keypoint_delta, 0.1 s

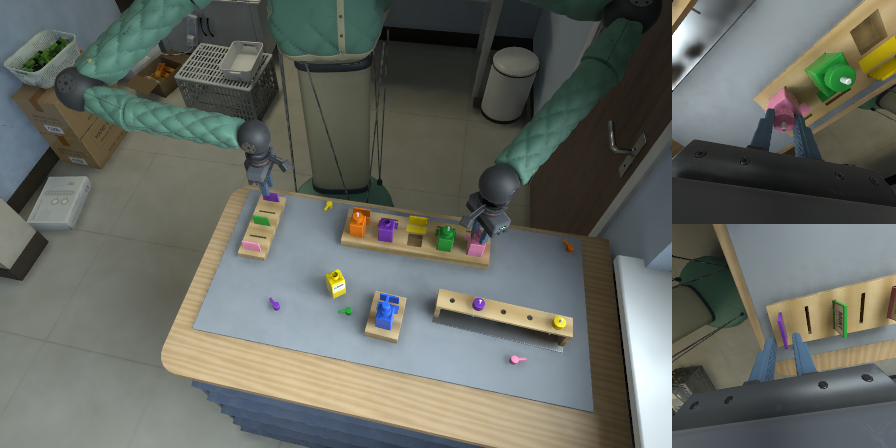R -261 1066 873, 0 100 0, -22 0 -97, 24. L 324 1044 670, 0 100 0, -41 0 91, 27. Base. Camera 1159, -4 82 57, 100 5 0

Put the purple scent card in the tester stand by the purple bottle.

R501503500500499501500499501 L500500500506501495494501504 B500500500
